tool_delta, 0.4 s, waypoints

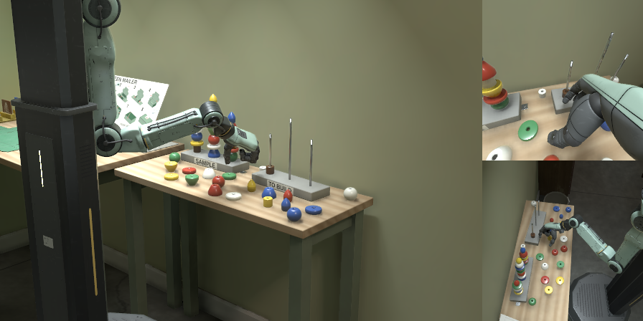R -2 643 2181, -10 88 47, 99 2 17, 50, tips 20 9 149, 20 103 150, 8 53 89, -13 48 80. Camera 738, 0 28 96, 100 0 0

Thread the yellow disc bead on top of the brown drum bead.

R529429512528505456500t500500500i500500500m500500500r500500499
